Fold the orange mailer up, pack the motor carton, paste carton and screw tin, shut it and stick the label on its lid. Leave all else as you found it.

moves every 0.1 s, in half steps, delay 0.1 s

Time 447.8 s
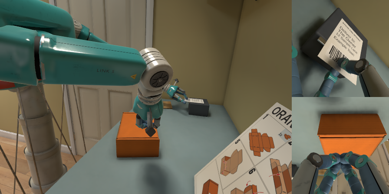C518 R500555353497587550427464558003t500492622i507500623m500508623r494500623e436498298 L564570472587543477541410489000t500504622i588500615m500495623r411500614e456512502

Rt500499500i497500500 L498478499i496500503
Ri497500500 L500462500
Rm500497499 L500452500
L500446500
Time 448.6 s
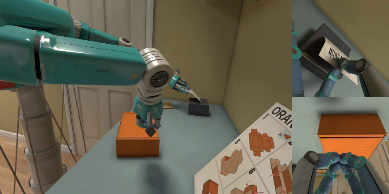C518 R500555353497587550427464558005t500490621i505500624m500508623r493500623e436498298 L565552471588542477541409490000t500504623i584500618m500495623r415500617e460495509

Rm500497500r500500501 L453466459500496500500
Rt500501501i498500499 L435484444502492501500
Rt500502500 L423496433500490503500
Rt500503500 L421498432500490503500
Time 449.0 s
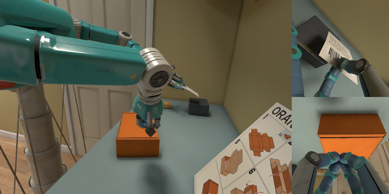C518 R500555353497587550427464558006t500489623i506500625m500509625r492500624e436498298 L553547461588543480542410491000t500504623i584500618m500495623r415500618e461485512

Rt500504500 L420498431502492501500e509494487
L418498429502492501500
Rt500504500 L421498429500492500500
Rt500505499m500498498r498500499 L421498429499492502500
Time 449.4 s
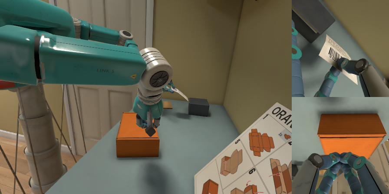C518 R500555353497587550427464558004t500491624i507500625m500509625r492500624e436497298 L536547446589544486544410494000t500504623i584500618m500495623r415500618e463484509

Rt500504497i492500495m500493495r504500496 L420498431499490502500
L420496431502490501500
Ri492500496m500493496r505500497 L420498431502492501500
L420498431502492501500
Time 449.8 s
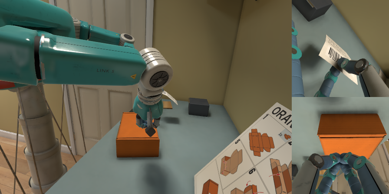C518 R500555353497587550427464558002t500492623i506500624m500508623r492500622e436497298 L518548431589545492545411497000t500504623i584500618m500495623r415500618e466490501

L420498431500490500500
Ri493500496 L421498429500490500500e510538418
Rm500494497 L421498429502492501500e505536412
L421498429502492501500e498538411
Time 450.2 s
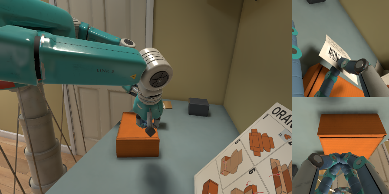C518 R500555353497587550427464558002t500492623i506500624m500508623r492500622e436498298 L501548415589546498546411499000t500504623i584500618m500495623r415500618e468498485

L427500434499490502500
Ri494500497 L436500436499490502500
L456504438
L474508438
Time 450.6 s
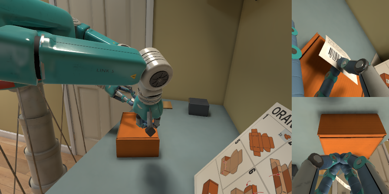C518 R500555353497587550427464558002t500492623i506500624m500508623r492500622e436497298 L486549401588547504547412503000t500504623i584500618m500495623r415500618e466506466

Rm500495497 L490512438
Rt500503498 L497512442
L499506465
L498500487
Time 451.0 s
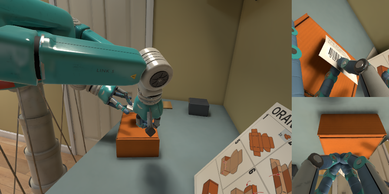C518 R500555353497587550427464558003t500492623i506500624m500508623r492500622e436497298 L484552388588547504547412503000t500504623i584500618m500495623r415500618e462510453

hold
L499496502
R497498503 L499498502
R496500523t500502498 L499510502
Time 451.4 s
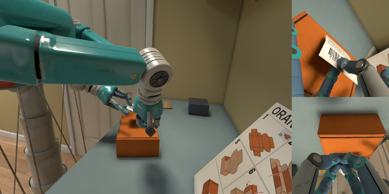C518 R500555353497587550427464558003t500492622i506500624m500508623r492500622e436497298 L484552388588547504547412503000t500504623i584500618m500495623r415500618e462510451

R493504547i495500496m500495497 L499522502
R493504557 L494528500500502506500
R493504557t500503499e510500525 L490528499499502510500
R494504556i495500497 L490528499499500513500
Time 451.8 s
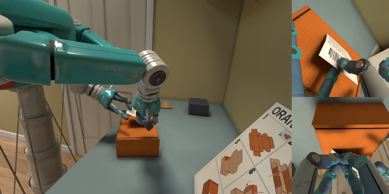C518 R499556362497587550427464558003t500491622i506500623m500508623r493500622e437499302 L483558388587550503550413502000t500504623i584500618m500495623r415500618e461512452

R493504554 L490528499498500514500
R491506556 L492522501498500514500
R491508556 L494518500499500513500
R489514552 L494514500501500514500
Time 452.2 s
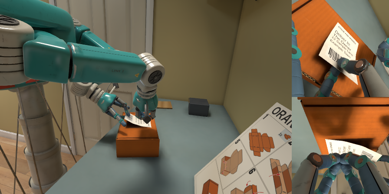C518 R498558375497587550427464558003t500492622i506500623m500508623r493500622e439499309 L482564388581558503558419503000t500504623i584500618m500495623r415500618e459515453

R485520548 L497510500499500513500
R482526542m500496498 L498504499499500507500
R481530537
R486530522
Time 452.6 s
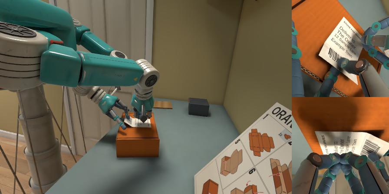C518 R496563385497587550427464558003t500492622i506500623m500508623r493500622e440503315 L482566388577564503564423503000t500504623i584500618m500495623r415500618e459515454

R491524508
R496520499
R497516500
R499508502
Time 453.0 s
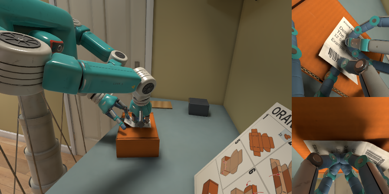C518 R494569386497587550427464558002t500492622i506500623m500508623r493500622e439506317 L481566388577564503564423503000t500504623i584500618m500495623r415500618e459515454

R497508500t500507496i487500492m500487492r513500493
R497506500t500514492i478500485m500478485r521500486
R497502500t500515491i475500483m500475483r524500484
R500492500500500500500t500515491
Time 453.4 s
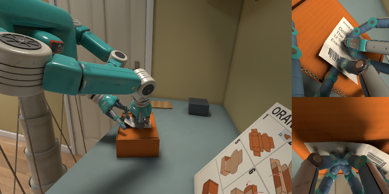C518 R495570386497587550427464558000t500494621i505500622m500507622r494500622e439507318 L482566388577564503564423503000t500504623i584500618m500495623r415500618e459515454

R507480501
R529476504i475500482m500475483r523500484
R541486504 L499498502
R536502505t500515491
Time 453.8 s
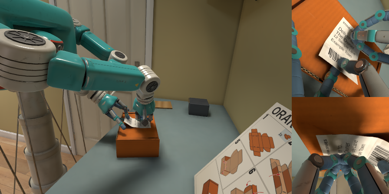C518 R499567387497587550427464558000t500494622i505500623m500506623r495500622e440505320 L481566388577564503564423503000t500504623i584500618m500495623r415500618e459515454

R523514501r524500483 L499498502
R508516499t500516490i474500481m500474482
R502510501t500516490
Rt500513492i478500485m500478485r520500486
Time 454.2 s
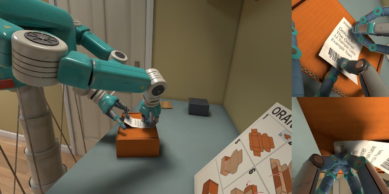C518 R503570387497586550427464558000t500494622i505500623m500506623r495500623e442505329 L481566388577564503564423503000t500504623i584500618m500495623r415500618e459515454

Rt500515490i474500481m500474481r524500482
hold
hold
hold
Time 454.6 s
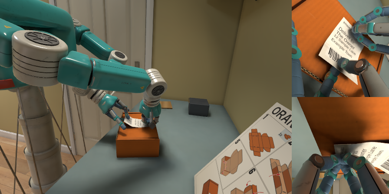C518 R503570387497586550427464558000t500494622i505500623m500506623r495500623e442505330 L481566388577564503564423503000t500504623i584500618m500495623r415500618e459515454

hold
L499500502
hold
hold
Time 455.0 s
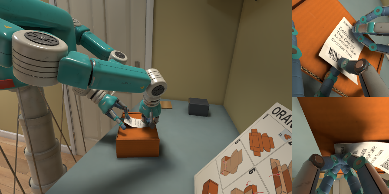C518 R503570387497586550427464558000t500494622i505500623m500506623r495500623e442505330 L481567388577564503564423503000t500504623i584500618m500495623r415500618e459515454

hold
L503496500500500516500t500494497m500508496
L507496501499500528500t500499500m500501500
L509494502498500533500t500502500m500498500
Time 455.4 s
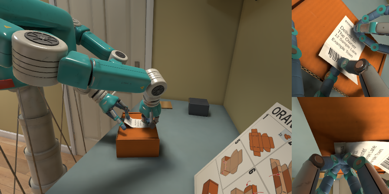C518 R503570387497586550427464558000t500494622i505500623m500506623r495500623e442505330 L482567388572570503570428503000t500504623i584500618m500495623r415500618e460515455

L510496501498500536500t500503500m500497500
L510496501498500536500t500504499m500496499
L510496501498500536500t500508500i503500498m500491500r497500498
L509498502497500537500t500509500i508500494m500488500r494500496
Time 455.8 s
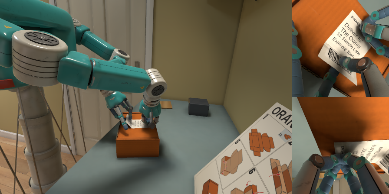C518 R503570387497586550427464558000t500494622i505500623m500506623r495500623e442505330 L483567388551586502586449504002t500508623i584500618m500492622r415500618e462513458

L504498501498500536500m500488500r492500494
L499500502498500530500i505500496m500491500r493500494
L493498499497500524500t500502500i503500497m500494500r494500495
L483496498500500518500i503500497r497500497
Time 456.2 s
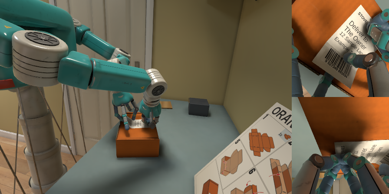C518 R503570387497586550427464558000t500494622i505500623m500506623r495500623e442505330 L484568388528596501596472505020t500516623i589500615m500482622r409500613e463512460

L479496497501502511500m500496501r494500495
L476496497i505500496r497500497
R498504499t500516490 L476494497499500502500
L483494498m500499501r497500497
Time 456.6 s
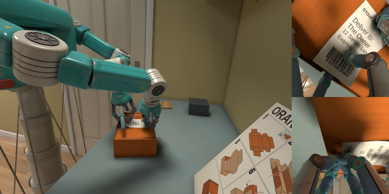C518 R503570387497586550427464558000t500494622i505500623m500506623r495500623e442505330 L480567388521598501598479504023t500517623i589500614m500480623r406500611e462512460

Lm500503500
Li503500497m500504500r497500497
Li503500497m500504500r497500497
Rt500515491i475500482m500474482r524500483 L497496500r497500497
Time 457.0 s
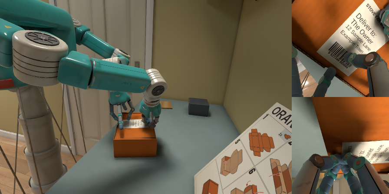C518 R503570387497586550427464558000t500494622i505500623m500506623r494500623e442505330 L479567388521598501598479505022t500517623i591500613m500481623r407500611e462513460

R496494499t500506495i486500489m500486489r513500490 L485482505i503500498
R492482501t500487500i510500498m500508498r490500499 L474468515498496499500r497500497
R490474502500498500500t500477501i526500500m500525500r474500501e503486479 L484458537497486495500
R487474502498498499500t500479501i527500500m500526500r473500501 L500452558495474490500i504500496
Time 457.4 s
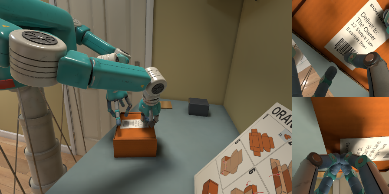C518 R502568387497586550427464558007t500489622i507500622m500509622r492500621e442504328 L476563390522598500597478507020t500517623i593500612m500483623r408500612e463512461

R487480502490498499500t500483501m500521501 L512450571492470488500
R490488499480500499500i511500500 L517448575493468486500
R492492501477500499500t500495500r496500500 L516450580494468489500e507476572
R492494501477500499500 L514456584492470491500e506464579
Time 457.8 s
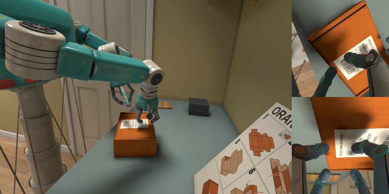C518 R501565387497591541426470561050t500468623i532500623m500532623r468500623e443500325 L479552406531595501591471531020t500517623i596500609m500483623r408500612e464510475

R490494502477500499500 L516464580490470496500
R490494502479500497500 L514474573487470502500
R489496501479500497500 L514480573486470507500
R487496499477500499500 L515480577486470507500
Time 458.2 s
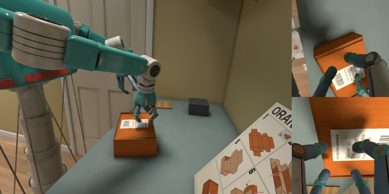C518 R499564387498597526426482565053t500467623i532500623m500533623r467500623e445496328 L483545423532595500581473553020t500517623i596500608m500483623r408500612e463505493

R489496501477500499500 L514482578485470505500
R489496501476498497500 L516482580485470505500
R489496501476500497500 L516482580486470507500
R489498501480500499500 L514482573486472507500
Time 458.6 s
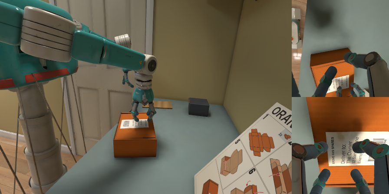C518 R497564387499600508426494566053t500467623i532500623m500533623r467500623e446493333 L487541440528596495567484573020t500517623i596500608m500483623r408500612e456503510

R487510499487500499500 L509488545492482503500
R487524499 L501494514
R491526498 L498496499500500500500
R496520499
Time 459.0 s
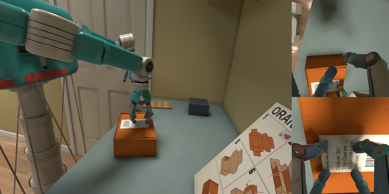C518 R495568386500600500426500567053t500467623i532500623m500533623r467500623e446493337 L488540448526596493559490580020t500517623i596500608m500483623r408500612e451500519

R496514502
R499510502
R497508500
R497506500
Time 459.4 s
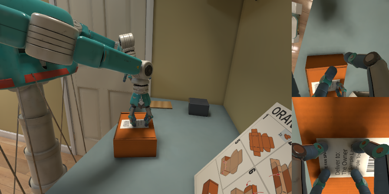C518 R494570387500600500426500567053t500467623i532500623m500533623r468500623e445495338 L488540448526596493559490580020t500517623i596500608m500483623r408500612e451500519

R494494500r499500501
R486480498e506484481
R463478497e507480461
R441486494
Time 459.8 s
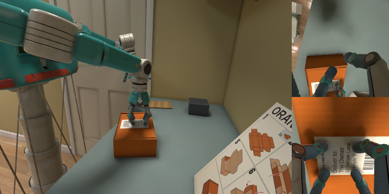C518 R492568386500600500426500567053t500467623i532500623m500533623r467500623e446494336 L488540448526596493559490580020t500517623i596500608m500483623r408500612e451500519

R449502495
R470514498
R484518500
R494516500
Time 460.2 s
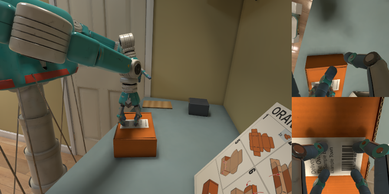C518 R483570386500600500426500567053t500467623i532500623m500533623r467500624e446493328 L488540448526596493559490580020t500517623i596500608m500483623r408500612e451501519

hold
R496500499
R497470497
R501438493 L500498500
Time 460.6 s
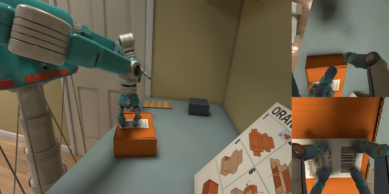C518 R483570386500600500426500567053t500467623i532500623m500533623r467500623e445494328 L488540448526596493559490580020t500517623i596500608m500483623r408500612e451501519

R506430471504506498500
R509444444508512497500
R513454421511514496500
R515458410512516495500e478474404
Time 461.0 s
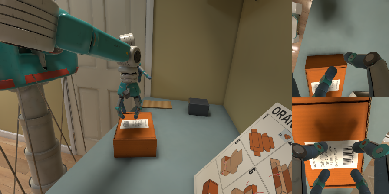C518 R485557377502600504430498571053t500467623i532500623m500533623r467500624e446488318 L488540448526596493559490580020t500517623i596500608m500483623r408500612e451501519

R516458405514518493500
R517458404514518493500
R514462404514518493500
R516462405514518493500
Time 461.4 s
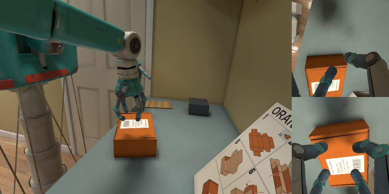C518 R489548356509599514440494580053t500467623i532500623m500533623r467500624e439483297 L488540448526596493559490580020t500517623i596500608m500483623r408500612e451501519

R516460405514518493500
R514462411512516495500
R507476446507510498500
R503490481
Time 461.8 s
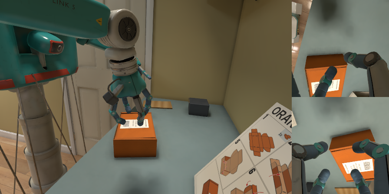C518 R492541337515596522450489586053t500467623i532500623m500533623r467500624e428480282 L488540448526596493559490580020t500517623i596500608m500483623r408500612e451501519

hold
hold
hold
hold
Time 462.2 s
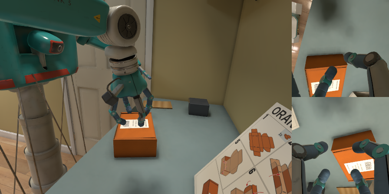C518 R492540336515596522450488586053t500467623i532500623m500533623r467500624e427479280 L488540448526596493559490580020t500517623i596500608m500483623r408500612e451501519

hold
hold
hold
hold
hold
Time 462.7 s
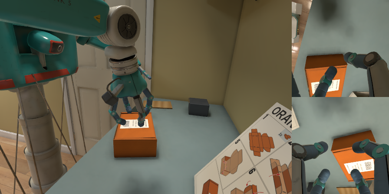C518 R492540336515596522450488586053t500467623i532500623m500533623r467500624e427479280 L488540448526596493559490580020t500517623i596500608m500483623r408500612e451501519

hold
hold
hold
hold
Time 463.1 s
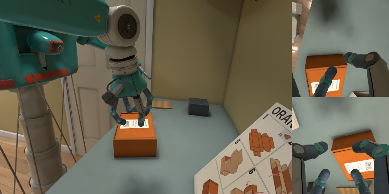C518 R492540336515596522450488586053t500467623i532500623m500533623r467500624e427479280 L488540448526596493559490580020t500517623i596500608m500483623r408500612e451501519

done
